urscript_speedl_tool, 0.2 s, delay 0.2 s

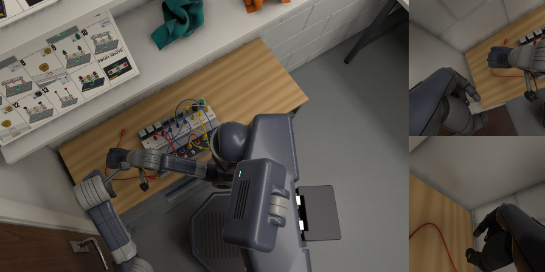R -339 1285 334, -26 90 35, -96 -22 -16, 11, tips 15 28 124, 15 66 125, 6 43 74, -10 40 66, -21 39 60. L -289 1042 174, 20 95 -22, 64 -30 -71, 12, tips 15 -28 124, 15 -66 125, 6 -43 74, -10 -40 66, -21 -39 60. Base. Camera 1444, 1 95 32, 100 -1 0

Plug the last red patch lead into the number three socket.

speedl(in_tool([-0.064, 0.043, 0.156, 0.39, -0.56, 0.16]), a=5) # right
rq_move(225) # right
set_thumb([0.000, 0.000, 0.000]) # right
set_index([0.000, 0.000, 0.000]) # right
set_middle([0.000, 0.000, 0.000]) # right
set_ring([0.000, 0.000, 0.000]) # right
set_little([0.000, 0.000, 0.000]) # right
speedl(in_tool([0.000, 0.000, 0.000, 0.00, 0.00, 0.00]), a=5) # left
rq_move(225) # left
set_thumb([0.000, 0.000, 0.000]) # left
set_index([0.000, 0.000, 0.000]) # left
set_middle([0.000, 0.000, 0.000]) # left
set_ring([0.000, 0.000, 0.000]) # left
set_little([0.000, 0.000, 0.000]) # left
set_base([0.000, 0.000, 0.00])
